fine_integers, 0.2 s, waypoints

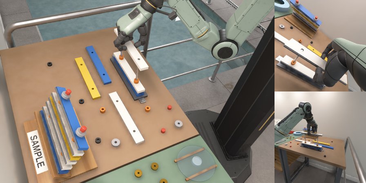R 543 -76 157, 0 0 -100, 97 24 0, 17, tips 23 31 129, 23 80 130, 8 53 76, -13 51 68. Base. Camera 733 692 812, -20 -63 -75, -98 20 9
54285,-7564,15704,19408,24690,-46,1665,2251,3097,12912,2323,8009,13017,820,5333,7638,-1329,5067,6765,0,0,0

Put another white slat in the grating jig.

54189,-7568,14795,19411,24692,-47,126,2343,3530,12726,2410,7447,12828,821,5336,7629,-1327,5071,6758,-1,0,0
